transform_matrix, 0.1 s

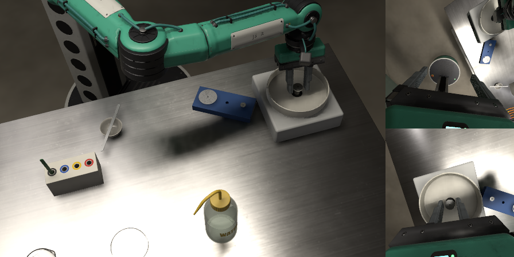R 720 -194 96, 15 -21 -97, -82 -57 -1, 32. L 501 -9 317, 0 0 -100, 0 -100 0, 110. Camera 863 -990 1097, -28 48 -83, 91 42 -6
right matrix: 0.545 -0.824 0.152 0.720 -0.797 -0.566 -0.210 -0.194 0.259 -0.006 -0.966 0.096; gripper: 0.032
left matrix: 1.000 -0.001 -0.002 0.501 -0.001 -1.000 0.001 -0.009 -0.002 -0.001 -1.000 0.317; gripper: 0.110

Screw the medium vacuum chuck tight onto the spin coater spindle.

right matrix: 0.868 -0.439 0.234 0.721 -0.425 -0.899 -0.108 -0.194 0.258 -0.006 -0.966 0.096
left matrix: 1.000 -0.001 -0.001 0.501 -0.001 -1.000 0.001 -0.009 -0.001 -0.001 -1.000 0.317
